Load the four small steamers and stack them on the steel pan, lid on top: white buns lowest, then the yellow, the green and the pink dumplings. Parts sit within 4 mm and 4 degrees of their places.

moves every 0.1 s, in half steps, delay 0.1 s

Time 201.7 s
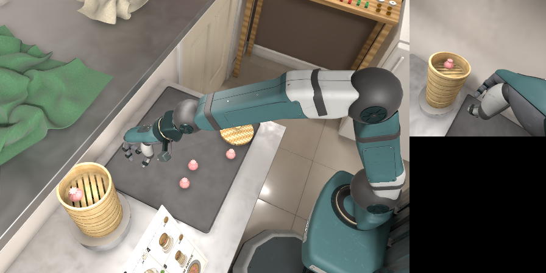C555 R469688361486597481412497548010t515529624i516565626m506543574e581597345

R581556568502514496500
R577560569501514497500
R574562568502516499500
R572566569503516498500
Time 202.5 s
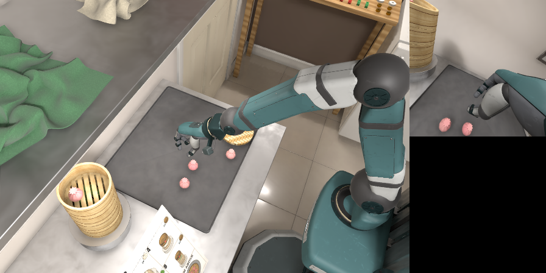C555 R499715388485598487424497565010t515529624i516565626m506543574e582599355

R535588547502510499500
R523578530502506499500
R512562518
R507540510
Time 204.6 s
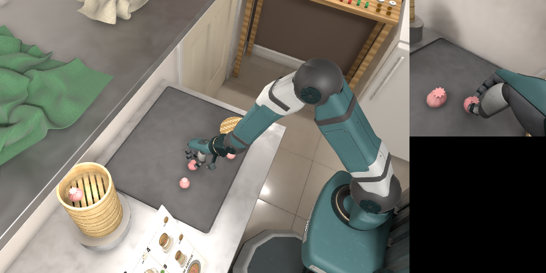C555 R504745395485598488428497569005t515532625i516561626m506543574e565614367

Rt500502499i500497499
Rt501506498i501494498m500501499
Rt501509497i502491496m501500497
Rt501511497i502490497
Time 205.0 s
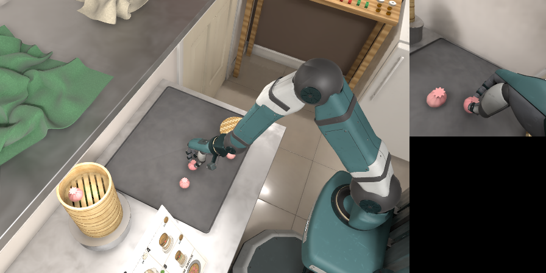C555 R504745395485598488428497569003t515533624i516559625m506544573e565614367

R500492500t501511497m500500497
R500480500m500500497
R499460498i501490497m500500497
R494438495500498500500m500500497
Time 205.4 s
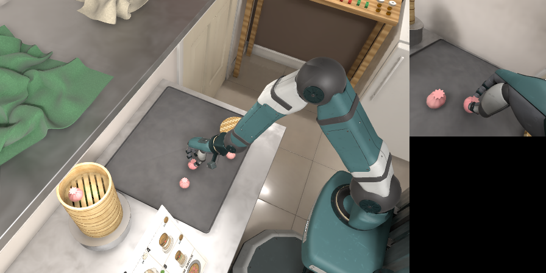C555 R504741395485598488428497569003t515534624i516559626m506544569e567611365

R484418487500496500500
R472406478500492500500m500500497
R458404468500490500500
R448406460500488500500
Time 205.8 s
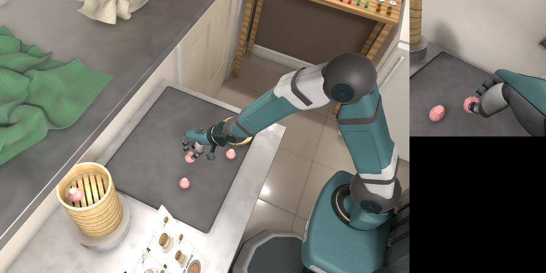C555 R499723391485598488425497566003t515534624i516559626m507544566e577602357

R441414453500486500500m500500497
R436418449500484500500
R433422444500484500500
R430424441500484500500m500501499
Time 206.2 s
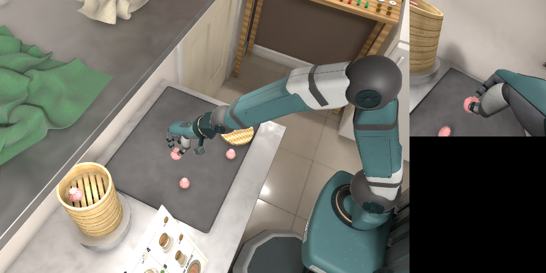C555 R486705381487598487418497557003t515534624i516559626m507544564e581598350

R430430441500486500500
R428432441498486501500
R424432439498486501500
R425434437500486500500
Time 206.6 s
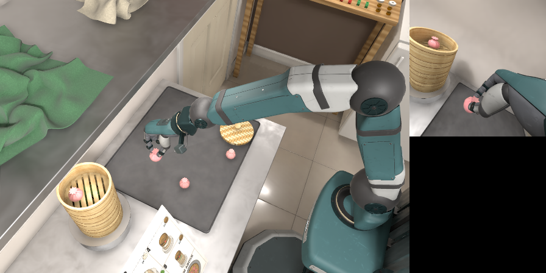C555 R471691369488598485412497548003t515534624i516559626m507545563e579598347

R425438437500486500500
R424438436500486500500
R421442435500486500500
R420448434499488503500
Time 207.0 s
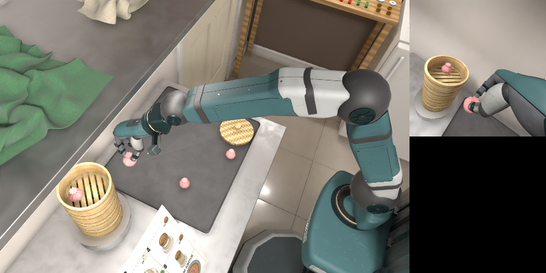C555 R455678357491598484408498539003t515534624i516559626m507545563e572602344

R421462435499488503500
R428482441500488500500
R444506454500492500500
R469528473
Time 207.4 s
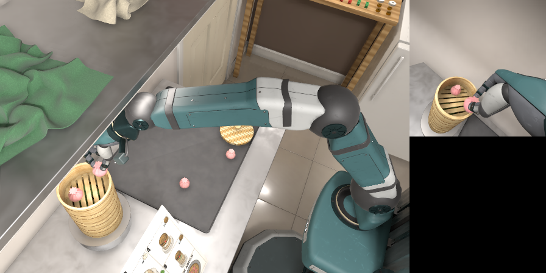C555 R441674345492598483405498531003t515534624i516559626m507545563e561610341

R489528488499498503500
R499514496
hold
hold
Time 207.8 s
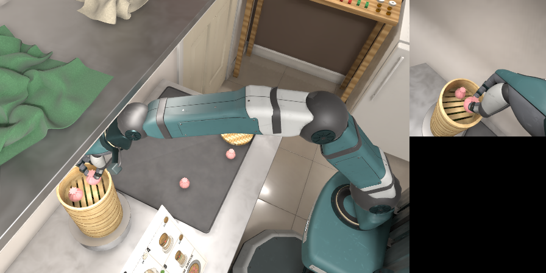C555 R439677343491598483405497531003t515534624i516559626m507545563e559611341

R500500500
R500514500
R500538500
R500552500
R500550500
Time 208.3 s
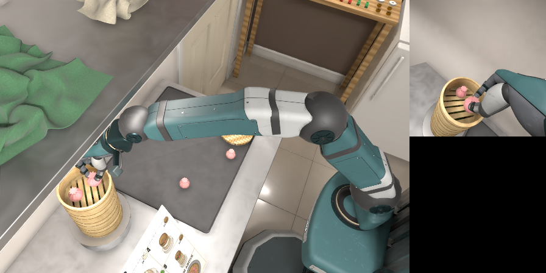C555 R439682343491598483405497531003t515534624i516559626m507545563e558613341

R501540502
R501528502
R501516502
R500506500
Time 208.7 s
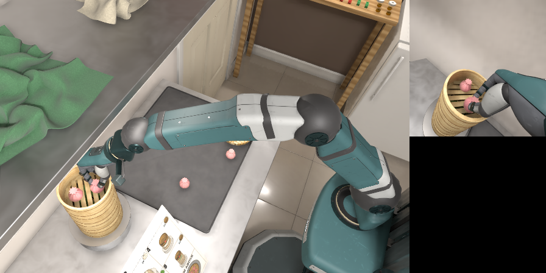C555 R439690343491598483405497531003t515534624i516559626m507545563e557614341

hold
R500500500
hold
Rt501505499i501495499
Rt501500500i500499500
Rt500498500i500502500
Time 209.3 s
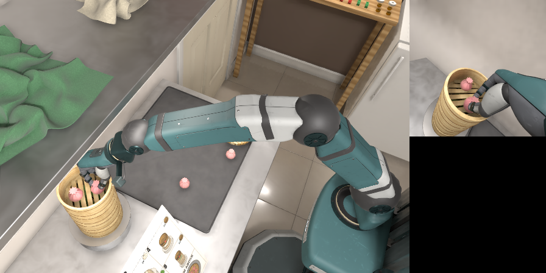C555 R439690343491598483405497531004t515533624i516560626m507545563e556614341

Rt500496500i500504500
Rt500496500i500505500
hold
Ri499502500m500499504
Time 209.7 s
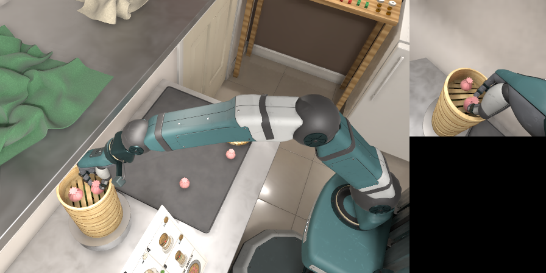C555 R439690343491598483405497531011t515529625i516564626m507545563e556614341

hold
Rm500498505
Rm500500506
R500492500
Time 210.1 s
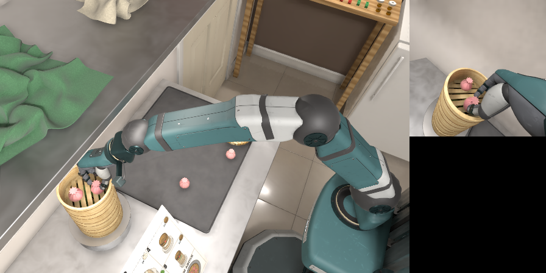C555 R439690343491598483405497531010t515529625i515565626m507543569e556614341

R500478500m500501504
R501458504500502500500
R501438512m499500502
R505436535502504499500m499500502
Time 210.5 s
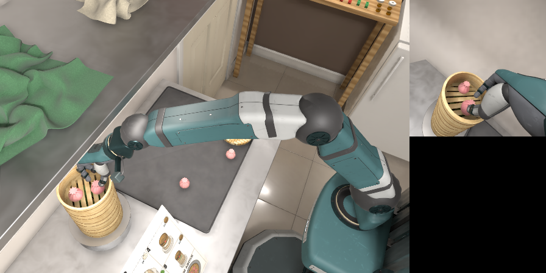C555 R439683344491598483405497531011t515528625i515565626m507544573e558612341

R513454569504506499500
R526492591506508498500m500500501
R541528591506508498500
R553556580506506498500
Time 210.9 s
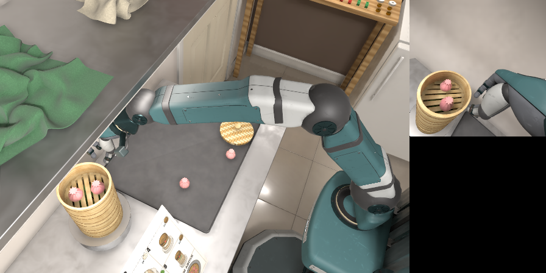C555 R444680360491599487407497536011t515528625i515565626m506543574e562609346

R563568566508504497500
R570576556508502497500
R573578547508500497500
R575580535508500497500
